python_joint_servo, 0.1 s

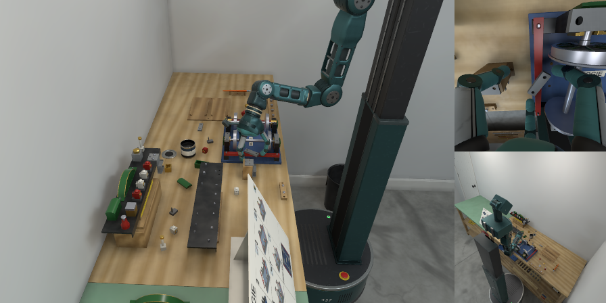R joints -17 0 107 25 -75 140, 399 144 60, 0 0 -100, -54 -84 0, 82, tips 0 -48 152, 43 25 152, -43 25 152. Torso joints 818. Base. Camera 447 1265 854, 3 -81 -58, -100 -4 1
arm.servo_j([-0.293, -0.006, 1.864, 0.444, -1.316, 2.444])
arm.gripper.move(0.082)
arm.move_thumb(0.000, -0.048, 0.152)
arm.move_index(0.043, 0.025, 0.152)
arm.move_middle(-0.043, 0.025, 0.152)
torso.move(0.818)
base.move(0.000, 0.000, 0.000)

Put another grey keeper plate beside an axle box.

arm.servo_j([-0.297, -0.012, 1.834, 0.448, -1.283, 2.428])
arm.gripper.move(0.085)
arm.move_thumb(0.000, -0.051, 0.152)
arm.move_index(0.044, 0.025, 0.153)
